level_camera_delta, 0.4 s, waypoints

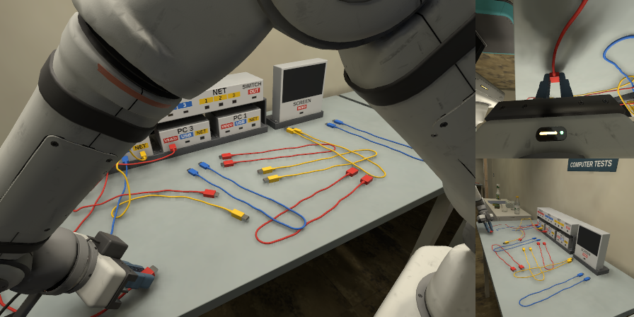R -180 384 260, 32 85 43, -80 0 60, 18. Camera 412, -2 53 85, 100 5 0

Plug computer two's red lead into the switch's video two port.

R478452548502475499482
